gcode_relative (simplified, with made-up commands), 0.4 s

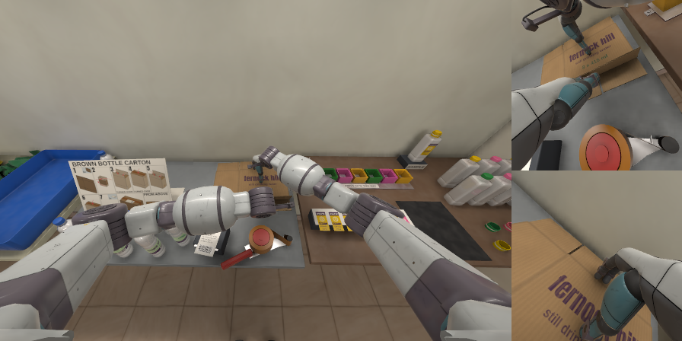R 830 -16 792, 1 0 -100, 97 25 1, 94, tips 23 2 153, 34 115 155, 9 117 154. L 481 -29 839, -27 -7 -96, -93 -22 28, 39, tips 72 -128 92, 37 -177 120, 9 -197 115. Base. Head 0 46. Camera 128 0 1532, 70 0 -71, 0 -100 0

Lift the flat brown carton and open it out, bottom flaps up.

T1 G91 G1 X0.0 Y0.0 Z0.0 A0.0 B0.0 C0.0 S105.1
T1 M100 (thumb) -0.9 -0.9 0.0
T2 G91 G1 X22.0 Y11.4 Z0.6 A0.5 B-1.0 C-1.7 S39.2
T2 M100 (middle) -2.6 2.6 5.2
M100 (base) -0.3 -0.1 0.0
